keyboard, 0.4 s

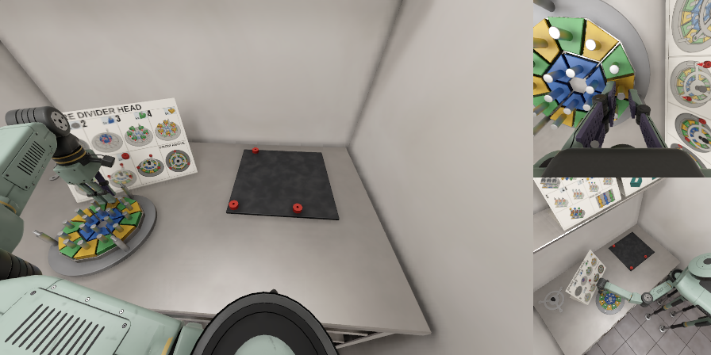R -510 431 377, 0 100 0, -22 0 98, 20. Base. Camera 508, 0 68 73, 100 0 0

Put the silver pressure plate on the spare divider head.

> d57 r66 s2
